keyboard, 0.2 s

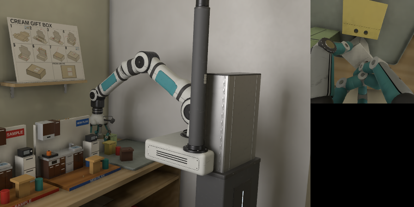R -311 461 1757, -1 100 0, -98 -1 -22, 42, tips 0 -43 147, -13 4 121, 12 18 148, -12 18 148, 20 7 93. Base. Camera 534, 0 14 99, 100 -3 0

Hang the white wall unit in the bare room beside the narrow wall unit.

> x15 thumb 0 3 -1 ring 0 -1 -1
